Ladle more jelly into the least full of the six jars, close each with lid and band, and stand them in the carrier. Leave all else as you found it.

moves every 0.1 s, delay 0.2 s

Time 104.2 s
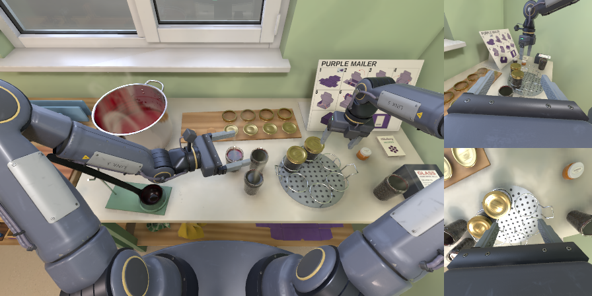C554 R598649363500600500598500478081e603557293 L514625343592515537537500407097e413556305 E500554

R490504515506503498500
R481509533512507497500
R474510545516509495500
R472509551518510494500
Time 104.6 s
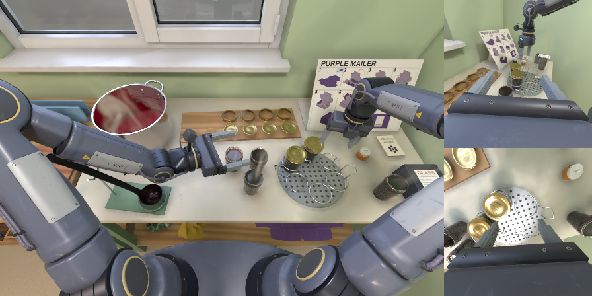C554 R597650366501600503597500476081e603557294 L514625343592515537537500407097e413556305 E500554

R469511554519511492500
R470514553519511492500
R472520550519511491500
R476526545518511491500
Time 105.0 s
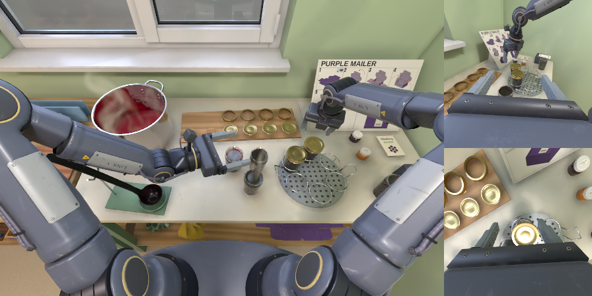C554 R585655387512596527593499462081e595560305 L514625343592515537538500407097e413556305 E500554

R481528535516509491500
R487525525513507492500
R493515513508504495500
hold
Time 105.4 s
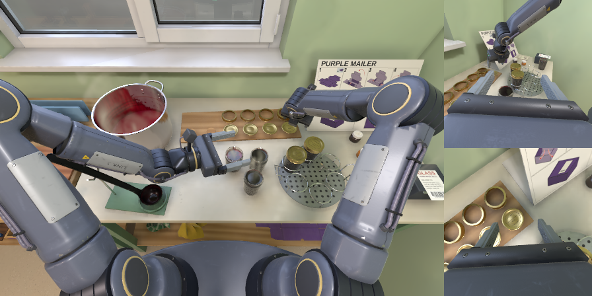C554 R575664404526586544586500450081e578566322 L514625343592515537538500407097e413556305 E500554

hold
hold
hold
hold
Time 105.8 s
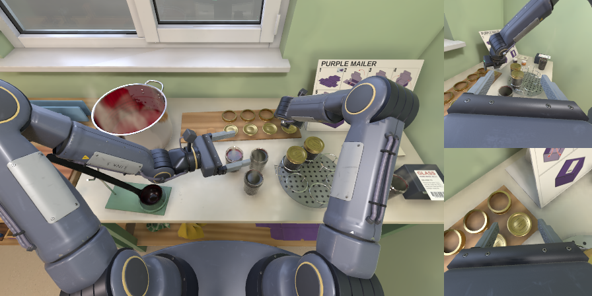C554 R573670409533579551584500445081e572569326 L514625342592515537538500407097e413556305 E500554

R501499499
hold
R501499499
hold
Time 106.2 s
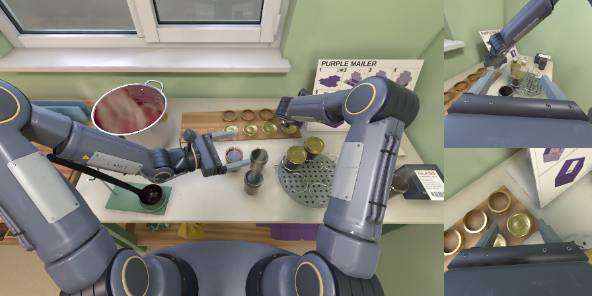C554 R573670409533579551584500445081e573569326 L514625342592515537537500407097e413556305 E500554

hold
hold
R504511505
R508522511
